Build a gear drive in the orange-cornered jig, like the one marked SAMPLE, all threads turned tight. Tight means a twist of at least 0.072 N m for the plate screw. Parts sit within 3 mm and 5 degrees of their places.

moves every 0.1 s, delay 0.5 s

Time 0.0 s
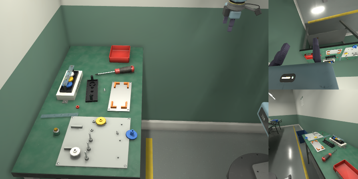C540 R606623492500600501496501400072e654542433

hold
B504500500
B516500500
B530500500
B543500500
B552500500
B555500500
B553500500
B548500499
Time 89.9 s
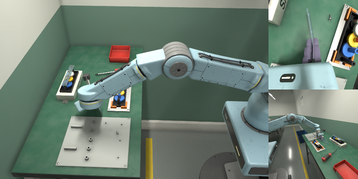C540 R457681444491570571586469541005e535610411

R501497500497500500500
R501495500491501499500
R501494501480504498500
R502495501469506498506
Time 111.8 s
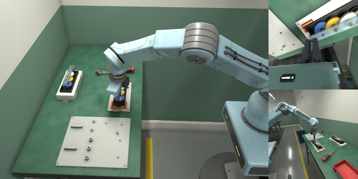C540 R485673438499600500547500588008e546588396

hold
hold
R501502500
R501502501500495500500
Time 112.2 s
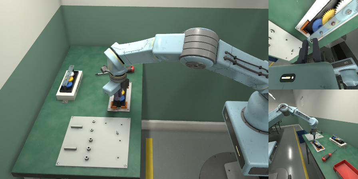C540 R485673438499600501555500583014e546589394

R500502502500476499500
R498502502500455499500
R497501501500446500500
R497499500500444500500
R497499500500444500500e504489524
R497500499500445500500
R498500498500444500500
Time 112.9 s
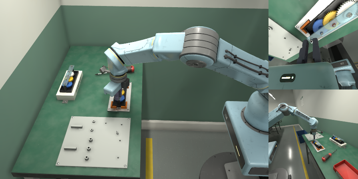C540 R485673438499600501542500591014e546588396

R498500498500446500500
R498500498500446500500
R499500497500445500500
R500500496500444500500
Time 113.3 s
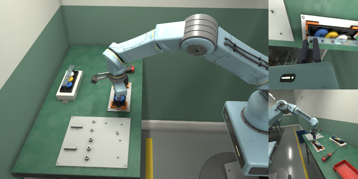C540 R484673439499600500452499588014e548582408

R501500497501444500500
R501500498501446500500
R501500497500445500500
R502500498500446500500
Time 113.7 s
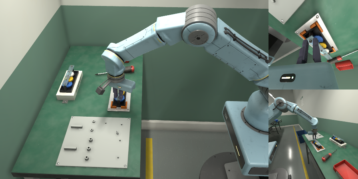C540 R483673438499600500406499534014e549580414

R503500498500446500500
R503500499500444500500
R503500500500445500500
R503500500500446500500
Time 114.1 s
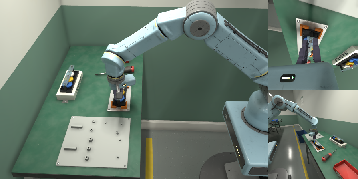C540 R483673436499600501418500442014e551578424

R503500500501446500500
R503500501501446500500
R503500502500444500500
R502501503500446500500
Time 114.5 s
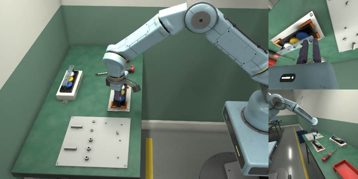C540 R484673436499600500488500401014e553578431

R502501503500446500500
R501500502500446500500
R500499503500446500500
R500500503500448500500
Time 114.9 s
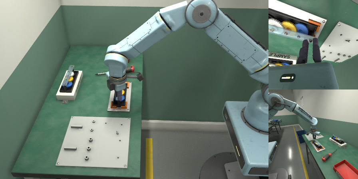C540 R485673436499600501566501424014e554578439

R499500503500448500500e502508519
R499500503500447500500
R498501502500448500500e501514524
R498501501500447499500e501523533
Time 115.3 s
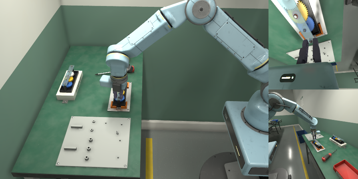C540 R486673437499600501599501487014e555579444

R497500502500447499500e501530537
R497499501500462500500e502524527
R499500499500484500486
hold
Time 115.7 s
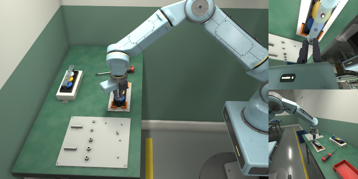C540 R486673438499600501578500562014e556583452

Re500503502
hold
hold
hold
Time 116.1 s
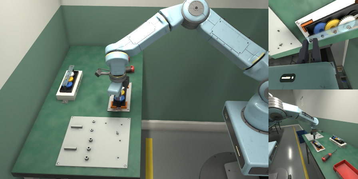C540 R485673439499600501518499598014e556593465

R500501500500523500500e500484485
R501501499500545500500e499470467
R501501499500553500500e499473466
R501501500500552500500
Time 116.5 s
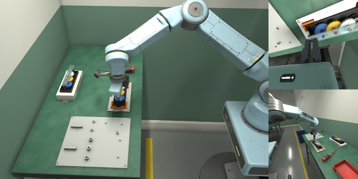C540 R485673438499600501515499599008e556594466

R501501500500552500500
R501501499500550500500
R501501499500552500500
R500501499501553500500
